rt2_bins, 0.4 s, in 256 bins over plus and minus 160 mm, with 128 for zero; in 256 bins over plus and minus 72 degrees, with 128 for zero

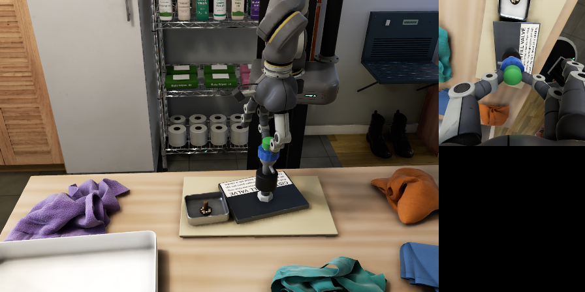R 569 -35 205, -3 -1 -100, -92 -40 3, 27, tips 0 -25 174, 30 98 175, 0 25 176, -30 105 172. Camera 1445 -56 749, -83 -10 -54, -12 99 1

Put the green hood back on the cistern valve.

0 128 128 142 128 128 128 234 128 128 128 128 128 128 128 128 128 128 128 128
